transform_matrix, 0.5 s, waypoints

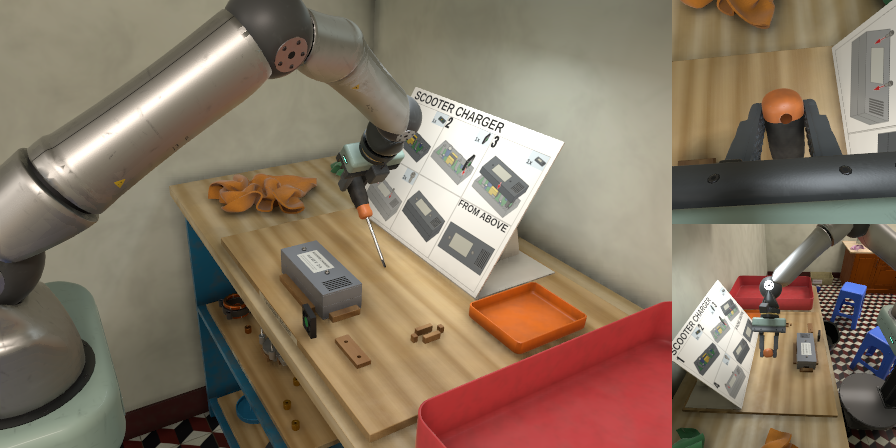R 643 283 947, 1 65 -76, 100 0 0, 33. Camera 119 -633 1391, 42 79 -45, 88 -47 1
matrix: 0.000 1.000 0.005 0.643 0.757 -0.003 0.653 0.283 0.653 0.004 -0.757 0.947; gripper: 0.033

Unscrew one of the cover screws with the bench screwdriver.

matrix: 0.004 1.000 0.000 0.644 0.242 -0.001 0.970 0.189 0.970 -0.004 -0.242 0.994; gripper: 0.030
